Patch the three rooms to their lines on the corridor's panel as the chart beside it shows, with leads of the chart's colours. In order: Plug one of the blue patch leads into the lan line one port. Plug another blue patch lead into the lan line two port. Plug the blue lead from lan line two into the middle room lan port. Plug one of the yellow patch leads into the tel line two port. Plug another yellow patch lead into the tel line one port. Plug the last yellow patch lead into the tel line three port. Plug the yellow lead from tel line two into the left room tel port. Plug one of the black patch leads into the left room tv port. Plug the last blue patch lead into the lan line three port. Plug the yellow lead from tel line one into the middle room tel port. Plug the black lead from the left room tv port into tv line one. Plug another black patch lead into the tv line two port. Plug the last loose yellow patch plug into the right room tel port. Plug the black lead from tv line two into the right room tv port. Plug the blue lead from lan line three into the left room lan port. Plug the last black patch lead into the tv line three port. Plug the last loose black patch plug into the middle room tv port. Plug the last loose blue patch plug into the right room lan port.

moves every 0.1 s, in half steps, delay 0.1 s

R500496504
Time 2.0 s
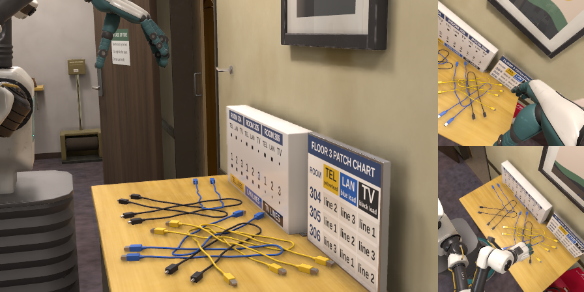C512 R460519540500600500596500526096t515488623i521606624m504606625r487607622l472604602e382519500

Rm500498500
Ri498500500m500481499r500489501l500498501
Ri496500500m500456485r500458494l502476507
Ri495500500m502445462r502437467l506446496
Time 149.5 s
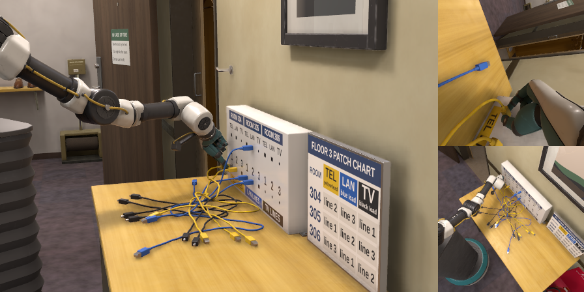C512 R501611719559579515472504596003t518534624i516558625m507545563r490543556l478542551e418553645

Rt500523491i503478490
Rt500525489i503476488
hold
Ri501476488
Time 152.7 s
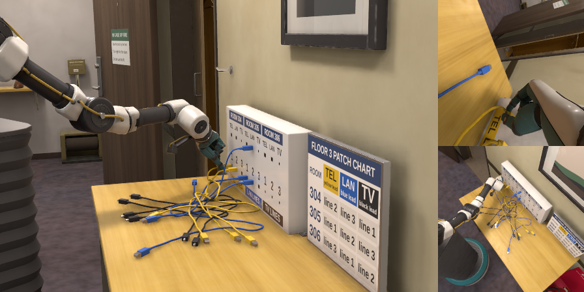C512 R499612717559579516474500596000t520536623i516556624m506544570r490540561l479540555e416558643

Rm500500497l500500498
R517494501i506469483m500500497r500501497l500500498
hold
Rm500500497l500501498
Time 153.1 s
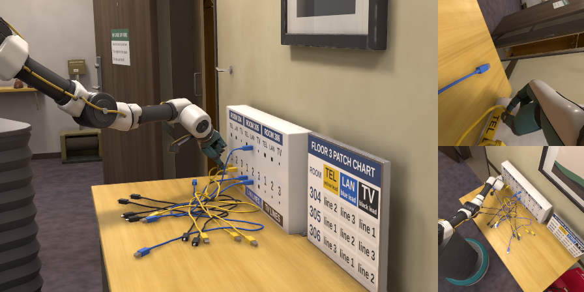C512 R500612718558580516473500596000t522537623i517557624m506544566r490541558l479540553e417556644

hold
R514494500r500501499
R507496500499500498500t497523490i504477489m500500502r500500501l500499501
R500496500500500500500t495506498i501493497m500497504r500499504l501499503
R500498500t494494501i499505500m500499506r500499509l501498507
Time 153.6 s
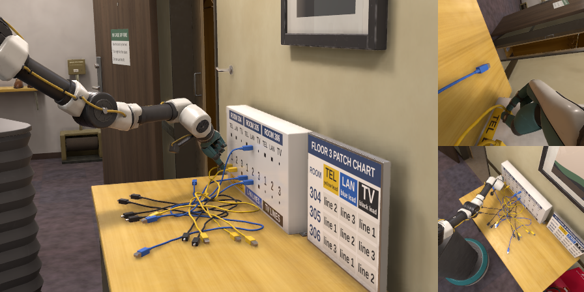C512 R500612718558580516473500596000t521537623i516557624m506544564r490542557l478541551e417556644

R500498500t494492501i499507501m500500505l500499505
R496498498501500497500t493492501i498507501m500500504
R489496497t493493501m500500502l500500502
R482498497t498498500i500501500m500500502
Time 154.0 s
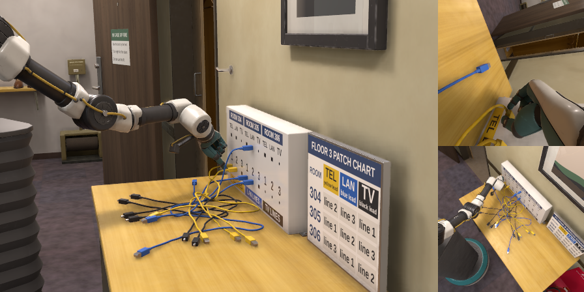C512 R500612718559579516473500596008t516530624i515563625m506543570r490541565l478539557e416557643

R482496497501500497500t501501500m500500502
R488496496i500499500m500500502l500500501
R493496497m500501502
hold
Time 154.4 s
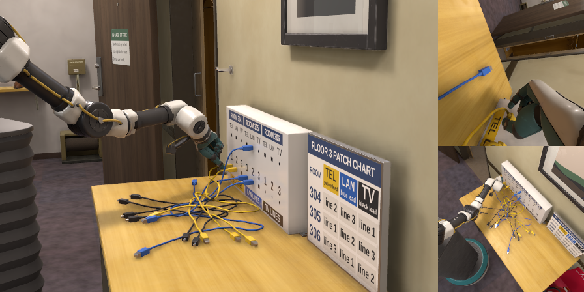C512 R498612717559579517473500596009t515529624i515564625m506543573r490541566l479539559e413561641

hold
R500492500t500504500i500495500
R501488497500502500500
R501490497t500504500i501495500
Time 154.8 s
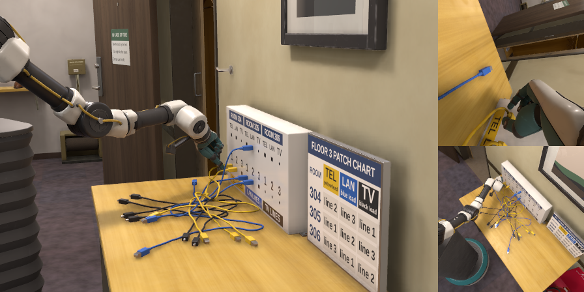C512 R498611717559579516473500596006t515531624i515562626m506544574r490541566l478539559e413561641

R499494498t500504500i501494500
R500496500
Rt500504500i500497500
R501498502t500504500i500500499
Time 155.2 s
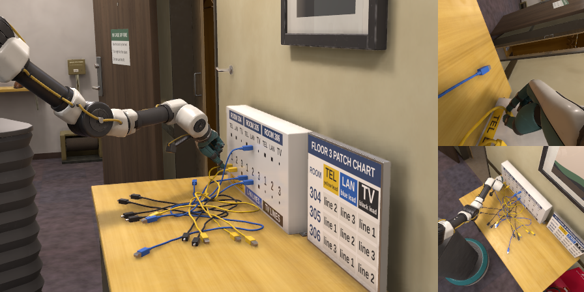C512 R498611717559579516474500597000t515536624i516557626m506544574r490541566l478539559e414561642

R504500502t500504500
R509500504t500503500
R514498503t500512496i502486496m500500499r500500499l501500499
R518498506500500500500t501524489i505473488m500500497r500500497l501500497
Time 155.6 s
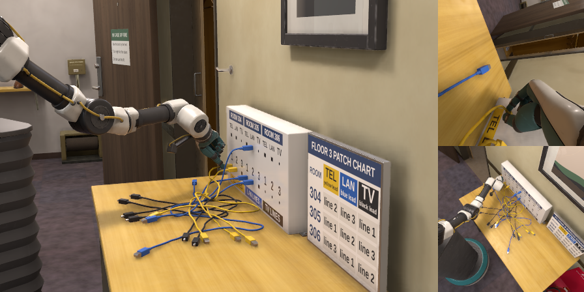C512 R499611717559579516474500597000t517538625i516557625m506544574r490541566l478539559e415559642

R522498505t503534481i507465480
R525498503m500500497r500500497l501500497
R525498503m500500497r500500497l501500498
R525498503m500500497l500500498
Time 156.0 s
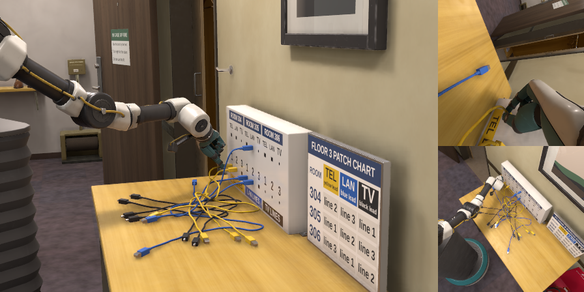C512 R499611718558580516473500596000t518538624i517553625m506544571r490541562l479539556e417556644

Rm500500497r500500497l500500498
hold
Rm500500497r499501497l500501498
hold
R520498502t501531485i505472484r500500499
R507496500500502500500t499515494i502488494m500500502r500500502l500500502
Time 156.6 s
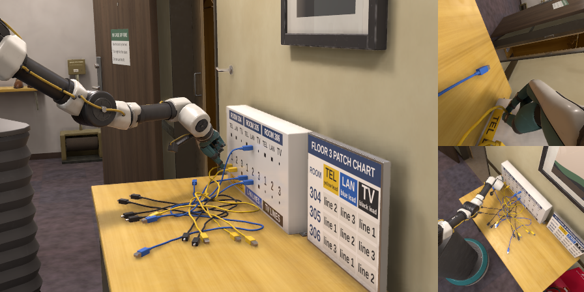C512 R499611718558580516473500596000t518538624i517553625m506544566r490541558l479540553e418555644

R501496502t498495500i499508500m500498505r500499504l500499503
R498496501500500500500t497487501i497515501m500500507r500499507l500499506
R494488499t497486500i497517501m500500506
R490472495t496487500i497515501m500501504r500501503
